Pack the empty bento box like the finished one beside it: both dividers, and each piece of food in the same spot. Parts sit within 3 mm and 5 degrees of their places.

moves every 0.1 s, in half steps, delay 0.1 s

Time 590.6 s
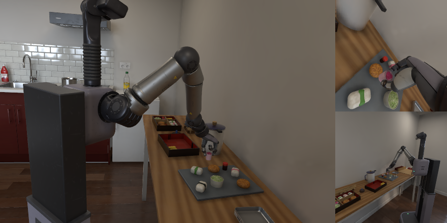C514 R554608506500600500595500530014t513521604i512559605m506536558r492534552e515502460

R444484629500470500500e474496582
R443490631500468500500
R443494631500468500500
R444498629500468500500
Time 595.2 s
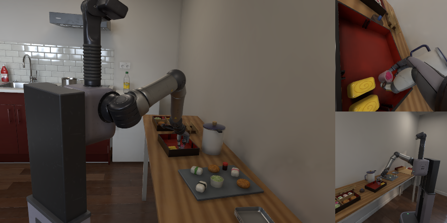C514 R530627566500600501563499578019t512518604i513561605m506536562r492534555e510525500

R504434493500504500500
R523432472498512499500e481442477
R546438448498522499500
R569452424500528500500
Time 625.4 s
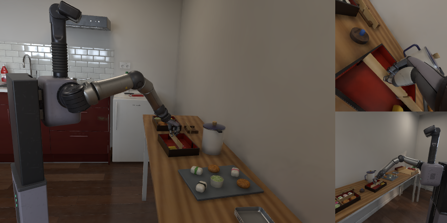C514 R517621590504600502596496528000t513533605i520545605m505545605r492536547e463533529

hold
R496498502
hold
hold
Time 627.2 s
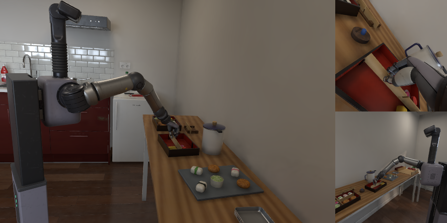C514 R517625590503600504596496528000t512533605i520546606m505546605r492535549e463535530

R497520501498500499500
R497516501496500500500t501506498m500498499
R497510501
R499506502r500499501
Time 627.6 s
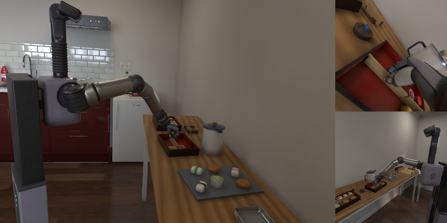C514 R517628590503600502596496528000t512533605i520546606m505546605r492535550e463538531

R498502499
Rt501505499
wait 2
Rt501503499i500499499m500499499
Rt500500499i500501500m500500501
Rt500499500i500502500m500502500
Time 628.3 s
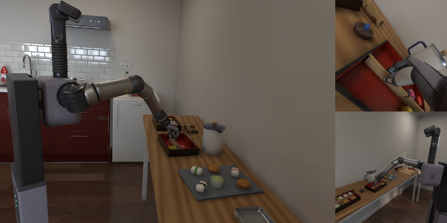C514 R517628590504600502596496528001t512532605i520546606m505546605r492534551e463538531

Rt500497500i500503500m500503500
Rt500496500i500504500m500504499
Rt500495500i500505500m500504500r500500501
Rt500497500r500499503
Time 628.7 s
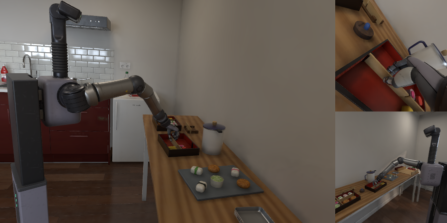C514 R517629590503600502596496528008t512529605i520549606m506550604r492534551e463539531

Rr500499504
hold
hold
hold
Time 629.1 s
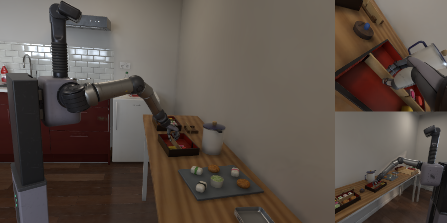C514 R517629590503600502596496528012t512527605i520552606m505551605r492533555e463539531

Ri500499500r500500501
R497490501
R497476501
R498456499
R496438495500502500500
R496440495500504500500
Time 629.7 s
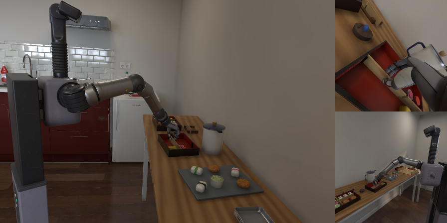C514 R517624590504600502596496527012t512527605i520551606m505551605r492533556e463534530

R496458495
hold
hold
hold
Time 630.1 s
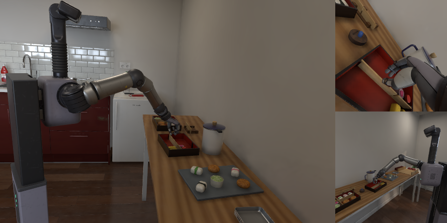C514 R517618589503600502597496526012t512527605i520551606m505551605r492533556e463531528

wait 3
R498498499
hold
hold
Rt500499500i500502500
Rt500491501i499511502m499495497
Rt500478502i499525502m499485480
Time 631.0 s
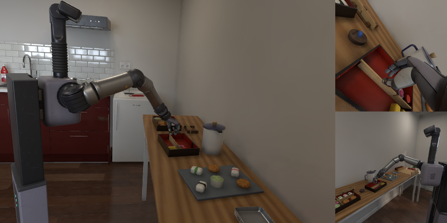C514 R517618589503600502597496526013t512526605i520552606m505551605r492533556e463531528

Rt500469499i496531499m499484465
Rt501471497i494526496m501492466
Rm501499481
Rt500491498i496506498m501500493
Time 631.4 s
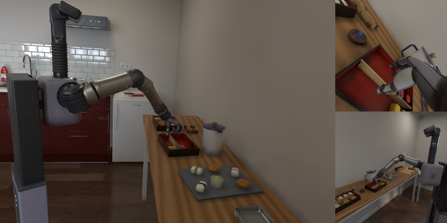C514 R517618589503600502597496526053t513495605i516586605m505535568r492533556e463531528

Rm500500496
Rm500501496
R497494494500502500500t500508501i500492501
R495486485499508502500t500511501i500489501
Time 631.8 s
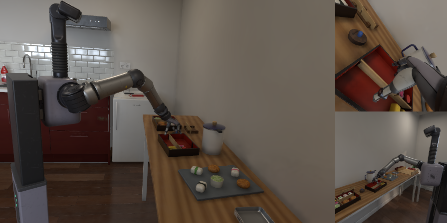C514 R517618589503600502597496526060t513490603i513589604m505536563r492533556e463531528

R492480466499514502500t500514501i500488501
R487480446499518502500t500512500i500487500e492456482
R483488428499518502500t500512500i500488500e491450476
R480494417498518503500t500503500i500497500e492452474
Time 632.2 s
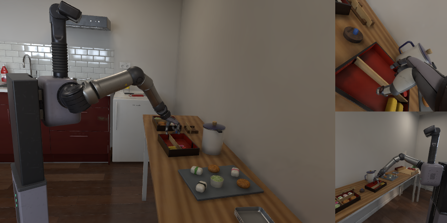C514 R516616583503600501598497518036t513506605i513572605m505537562r492533556e462524525

R483502421498518503500t500505500i500496500m500500498r500500498
R486508436498518503500m500500501r500501500
R490510457499514502500t500503500m500500501
R493508480499508502500i500497500m500500501r500500501
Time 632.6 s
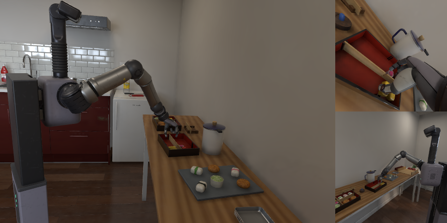C514 R513616570501600500600499508028t513511605i513567605m505537562r492534555e462519522

Rt500503500i500495500m500500498r500500498
Rt500502500i500498500m500500499r500499500
Rt500501500i500502500m500500501
Rm500500501r500500501
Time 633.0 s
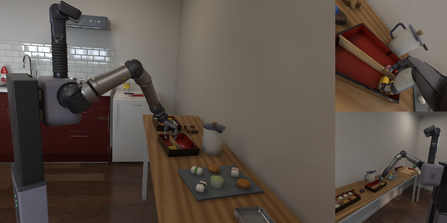C514 R513617569500600500600500506024t513513605i513563605m505537561r492534554e462519522

Rt500499500m500500501 B501499497
B502494487
R498498499 B503488472
B504481456
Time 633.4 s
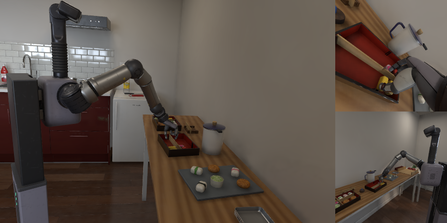C514 R515617565500600500600500503026t513513605i513566605m505537562r492534555e464519517

B506475444
B507471434
B507468428
B506467424
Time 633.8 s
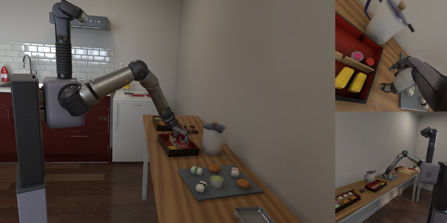C514 R531617533500600500599500487026t513513605i513566605m505537562r492534555e473519493

B506466424
B506468427
B506471434
B506476444
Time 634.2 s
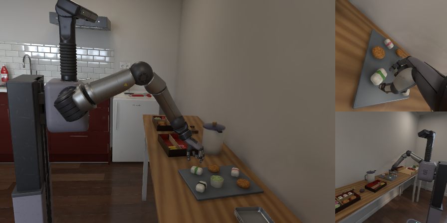C514 R542617488500600500594500466026t513513605i513566605m505537562r492534555e477519463

B505481456
B503488471
B501494486
hold
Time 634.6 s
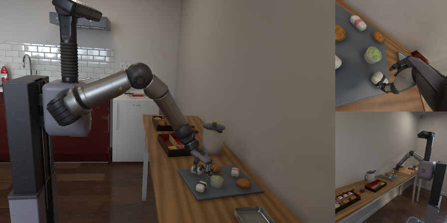C514 R545617464500600500589500455026t513513605i513566605m505537562r492534555e477519449

hold
hold
hold
hold
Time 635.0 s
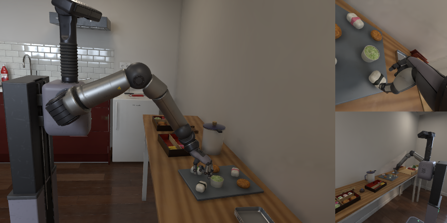C514 R544617465500600500589500455026t513513605i513566605m505537562r492534555e477519449

hold
hold
R499514502500502500500
R501530498500504500500
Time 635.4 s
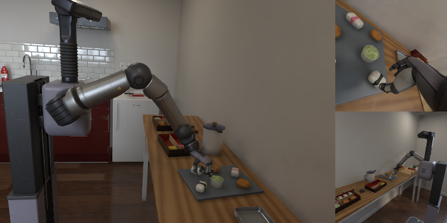C514 R544617464500600500589500455026t513513605i513566605m505537562r492534555e477520449

R499540497
R498538499
R497530501
R498520503
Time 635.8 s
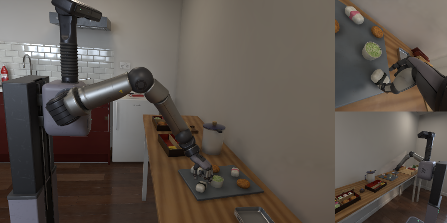C514 R545624464500600500589500454026t513513605i513566605m505537562r492534555e479524451

R499512502
R499508502
hold
hold
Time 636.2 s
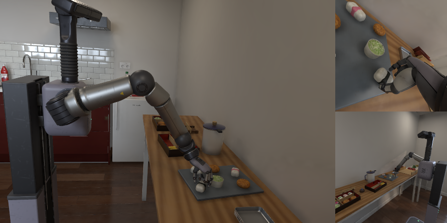C514 R545626464500600500589500454026t513513605i513566605m505537562r492534555e480526451

hold
Rt500505500i500496500
Ri500495500
Rt500505500
Rt500505500i500495500
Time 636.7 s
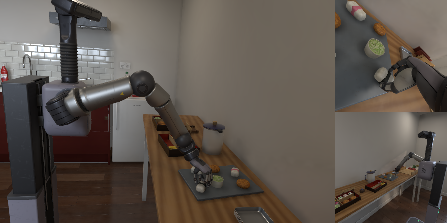C514 R545626464500600500589500454020t513517605i513562605m505537562r492534555e480526451

Rt500501500i500498500
Rt500503499i500496499m500500498r500500499
Rt500505499i500495499r500500498
Rm500500497
Rr500500498
Rm500500498
Rr500501498
hold
R497494501
R497482501
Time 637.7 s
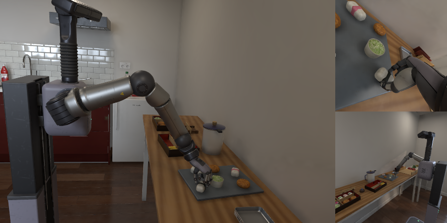C514 R545626464500600500589500454018t513518604i513560605m505537558r492535551e480526451

R497464501
R497440501
R496424502500502500500
R487424502500512500500
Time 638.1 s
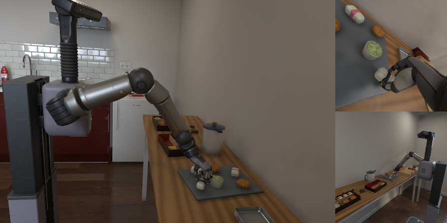C514 R545620464500600500589500454017t513518604i513560605m505537558r492535551e477520449

R476436502500524500500
R455452502500536500500
R438464504500542500500
R422474504499546502500
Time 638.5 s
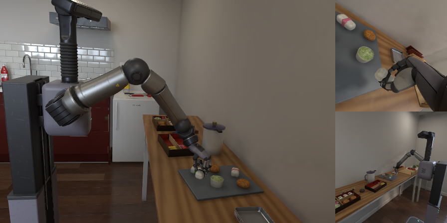C514 R540610464500600501581500441017t513519604i513560605m505537558r492535551e473513449

R417482503499546502500e473466526
R416488502499546502500
R416492502500546500500
R416496502500548500500
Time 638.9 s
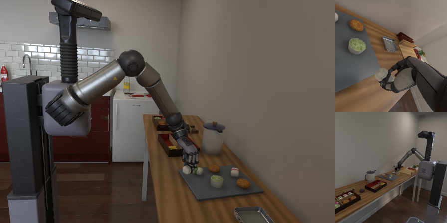C514 R526607464500600500562500422017t513519604i513560605m505537558r492535551e469507453

R416496502500548500500
R416500502499548502500
R416500502499546502500
R418504502499546502500
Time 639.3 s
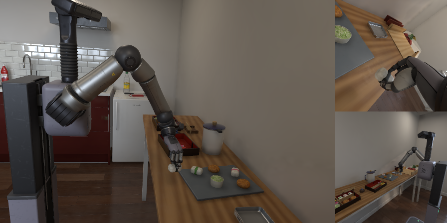C514 R512607464500600501538500407017t513519604i513560605m505537558r492535551e466505456

R423506502500546500500e490492517
R432510502500548500500
R441512503499548502500
R451516502499548502500
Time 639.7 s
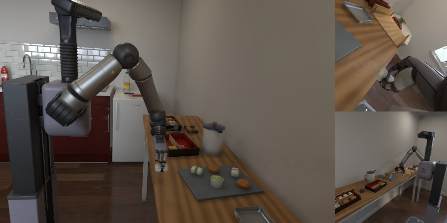C514 R500608465501600501511500401017t513519604i513560605m505537558r492535551e465504459

R462518501499546502500
R474516501500542500500
R483514502500538500500
R490508501500526500500
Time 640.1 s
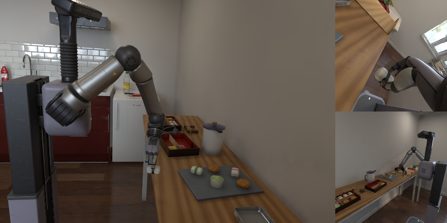C514 R493611465500600500484500401017t513519604i513560605m505537558r492535551e467506459

hold
hold
hold
hold
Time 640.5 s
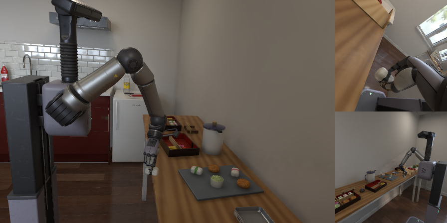C514 R493612465500600500475500403017t513519604i513560605m505537558r492535551e468507459

R499498502 B503505505
B509513515
B517523526
B523532536
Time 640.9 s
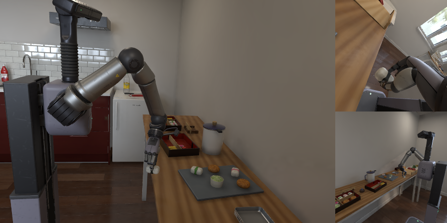C514 R495612473500600501479501402017t513519604i513560605m505537558r492535551e471507467

B528541545
B532548553
B535553558
B537556562
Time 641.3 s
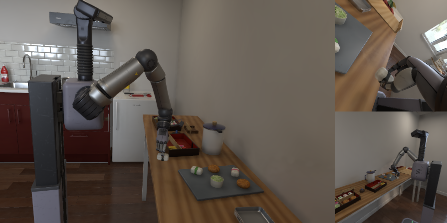C514 R505612510500600500494500400017t513519604i513560605m505537558r492535551e482507499

B538558564
B538558563
B536556561
B534551557
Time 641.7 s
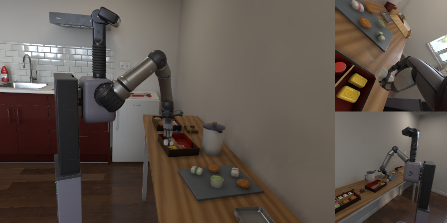C514 R510612556500600500512500401017t513519604i513560605m505537558r492535551e489507542

B530546551
B526539543
B521531535
B515521525
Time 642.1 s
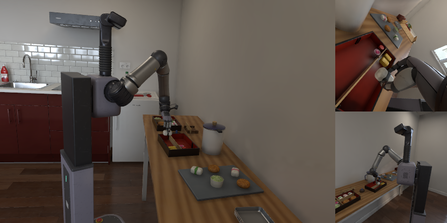C514 R507612590500600500525500403017t513519604i513560605m505537558r492535551e488507572

B508511513
hold
hold
Rt499503500
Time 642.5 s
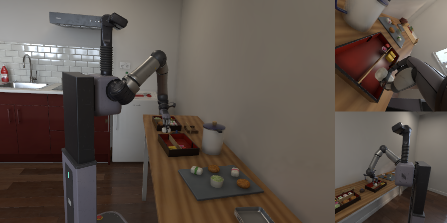C514 R506612595500600500527500404017t513519604i513560605m505537558r492535551e488507577

hold
hold
hold
hold
